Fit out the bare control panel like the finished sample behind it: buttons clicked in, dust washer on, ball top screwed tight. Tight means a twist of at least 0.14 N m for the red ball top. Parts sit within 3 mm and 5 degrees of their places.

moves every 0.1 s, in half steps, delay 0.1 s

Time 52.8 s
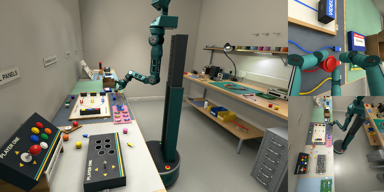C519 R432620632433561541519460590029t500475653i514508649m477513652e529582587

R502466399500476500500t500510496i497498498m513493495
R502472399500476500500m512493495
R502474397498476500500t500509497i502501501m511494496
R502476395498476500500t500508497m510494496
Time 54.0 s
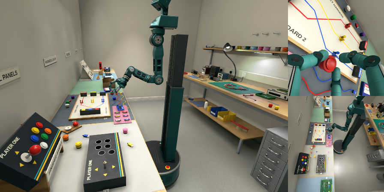C519 R433604562421561503472460587028t500475652i513508648m477513652e535582590

R501488393500476500500
R502490395500476498500t500511496
R502492395498476498500
R501494393498476500500t500510497i501501501m513493495
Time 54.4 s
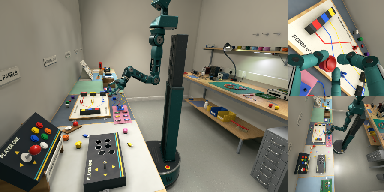C519 R434601538422561489457460581025t500475652i510506647m477513652e526582587

R503496393500476500500
R503496393500476500500t500509496i502501501m512493495
R501496393500476500500t500507497i503502502m510495496
R499498393500476500500t500505498i505503502m507496497
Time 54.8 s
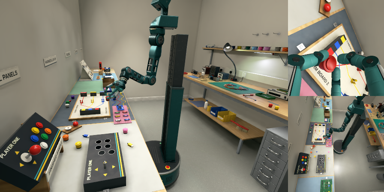C519 R434600514425561476444460572025t500475653i511506647m477513652e516581579

R501502393500476498500
R502504395498476498500t500507497i501501500m509495496
R502506397498476500500t500510497i497498499m513493495
R503512405500478500500t500511496i494497498m514492494
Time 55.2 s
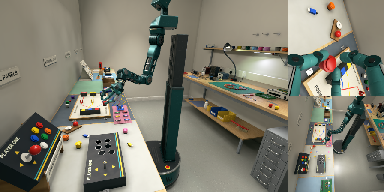C519 R434600490430562463432460561029t500475652i515509649m477513652e507577567

R502518415500480500500i495497498m515492494
R501522441500486500500i498499499m514492495
R500524466500490498500t500508497i502501501m511494496
R500516486498494498500t500506498i505503502m508495497
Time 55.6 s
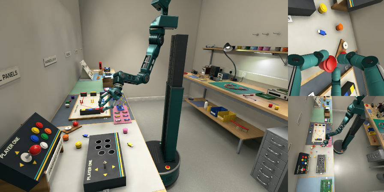C519 R435604472436561454424459551025t500475652i510506647m477513652e501572557

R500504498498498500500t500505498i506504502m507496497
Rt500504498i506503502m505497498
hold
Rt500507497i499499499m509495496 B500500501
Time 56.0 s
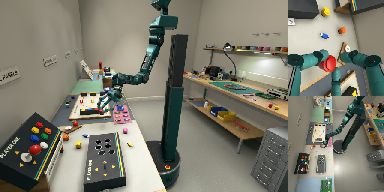C519 R435606470437561452423460549030t500474653i516509650m477513653e500571556

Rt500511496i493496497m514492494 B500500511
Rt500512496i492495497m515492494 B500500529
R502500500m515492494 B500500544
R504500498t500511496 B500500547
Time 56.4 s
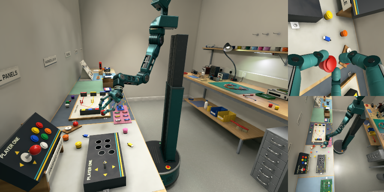C519 R439606466439561449421460546026t500475652i512507648m477513652e501571555

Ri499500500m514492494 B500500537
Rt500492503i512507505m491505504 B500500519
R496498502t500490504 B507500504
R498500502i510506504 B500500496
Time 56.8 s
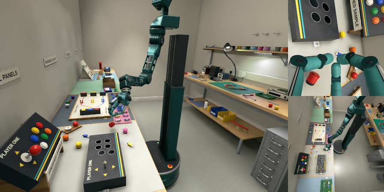C519 R454606454445561443416460538011t500484649i511506648m489506648e506571550

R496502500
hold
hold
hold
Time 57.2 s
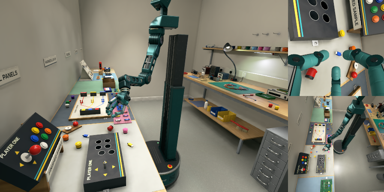C519 R453606455445561444417460538031t500476652i521512652m479512652e505571550

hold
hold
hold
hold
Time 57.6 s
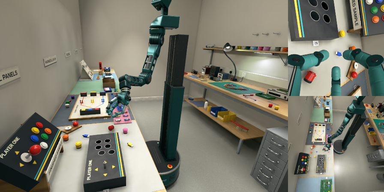C519 R453607455445562444417460538032t500476652i521512652m479512652e505571550

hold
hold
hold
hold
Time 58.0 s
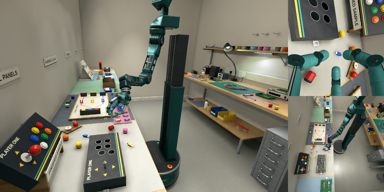C519 R453606455445561444417460538032t500476652i521512652m479512652e505571550

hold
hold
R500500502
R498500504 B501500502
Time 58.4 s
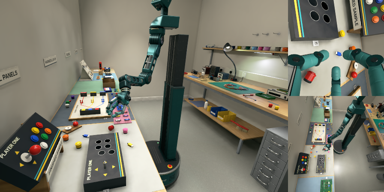C519 R453606455445561444417460538032t500476652i521512652m479512652e505571550

R499500506500502500500 B502500505
R499500506 B504500509
R499500508500502500500 B505500511
R497500512500504500500 B506500514
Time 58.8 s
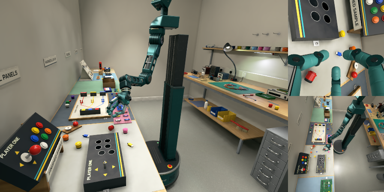C519 R454606455445561443416460538032t500476652i521512652m479512652e505572550

R496500515500504500500 B507500516
R492500519500504500500 B508500518
R489502524500506500500 B509500519
R485500526500508500500 B509500521
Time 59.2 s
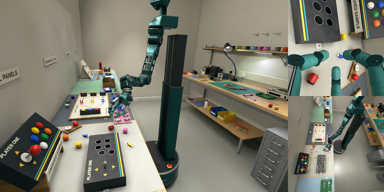C519 R456606453446561442416460536032t500476652i521512652m479512652e505573550

R483500528500508500500 B510500522
R483500530500508500500 B510500522
R481500530500508500500 B510500523
R480500533500508500500 B510500523
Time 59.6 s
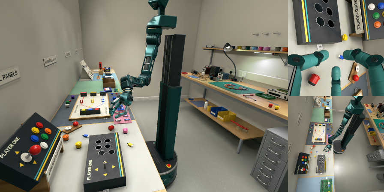C519 R457606453447561442415460536032t500476652i521512652m479512652e504575550

R480500533500508500500 B510500522
R480500531500510500500 B510500521
R478500531500510500500 B510500521
R477500529500508500500 B509500520
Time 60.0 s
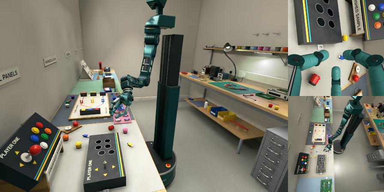C519 R458606453447562442415460535032t500476652i521512652m479512652e503577550

R479500527500508500500 B508500518
R479500527500508502500 B507500515
R479498525500508502500 B506500513
R481500522500506500500 B504500510
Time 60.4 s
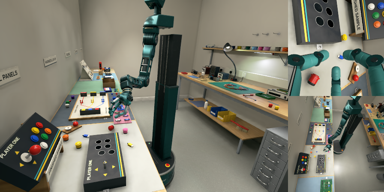C519 R457606453446561442416460536032t500476652i521512652m479512652e502578551

R484500516500506500500 B503500508
R486500514 B502500505
R487500510500504500500
R489500507
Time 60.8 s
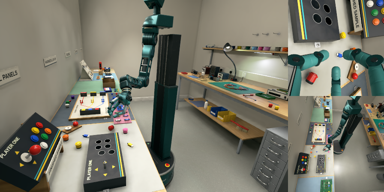C519 R455606455445561443416460537032t500476652i521512652m479512652e501578551

R493500505500502500500
R495500505
hold
hold
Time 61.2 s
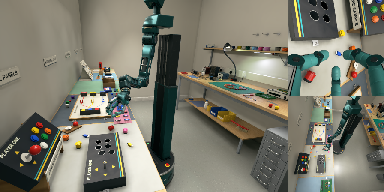C519 R453606456445561444417460538032t500476652i521512652m479512652e501578552

hold
R498506504505498495500t500495500i504503500m496502500
R495512509511494493500t500490500i509505500m491505500
R491518511517492488500t500490500i509505500
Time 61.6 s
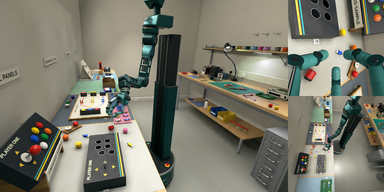C519 R452607457447564445415461536036t500473652i523513652m477513652e500578551

R492522515520490483500t500494500
R490526517524488481500
R490530519528488481500
R490530517528488481500
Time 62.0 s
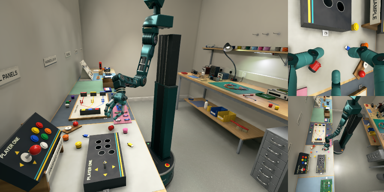C519 R451613460460578452409467523052t500465653i530517652m470517652e495576547

R490530517528486479500
R490532515528486479500
R492532513528488481500
R493530511526488481500
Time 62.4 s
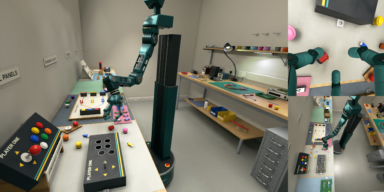C519 R449621464477591467403478508053t500465653i530518652m470517652e486570538

R495528509522490483500
R497522506517492488500
R498516504511494493500
R500508502505498495500
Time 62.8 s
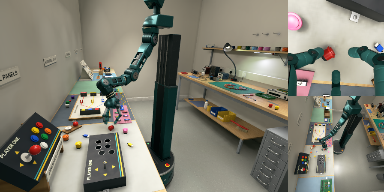C519 R449626466489597480401489498053t500465653i530518652m470517652e478561530

R500502500
hold
hold
R500510498
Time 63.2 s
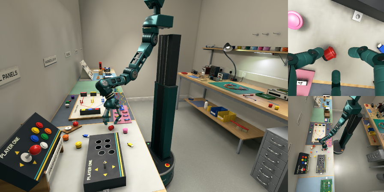C519 R449627467491598481401490498053t500465653i530518652m470517652e477559528

R500520498502500500500
R500532496
R500540496
R498538496
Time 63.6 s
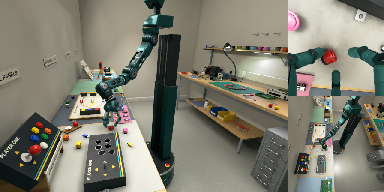C519 R449632466491598482401490498053t500465653i530518652m470517652e476557526

R498530498
R498516498
hold
hold
